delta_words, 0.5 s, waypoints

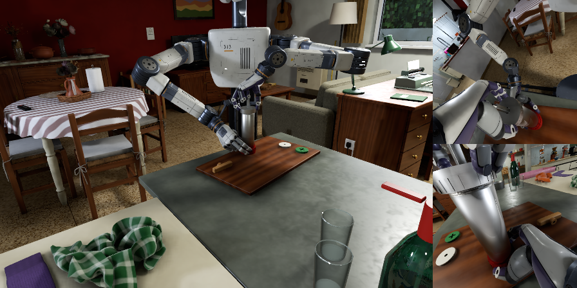R 109 484 1147, 74 67 5, 7 0 -100, 57, tips 15 11 124, 24 83 125, 6 82 126, -10 43 56, -22 41 51. L 112 307 1148, 0 100 -2, 98 0 -17, 57, tips 15 -7 125, 24 -80 125, 6 -80 126, -10 -42 56, -22 -42 51. Base. Camera 519, -1 37 93, 100 4 0

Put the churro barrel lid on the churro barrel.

R right 0 tipaway 0 close 15t504544487i498477496m500478494r500500500l501500501 L down 1 tipaway 0 open 19t500508500i500490500m500489500r500501504l500501504
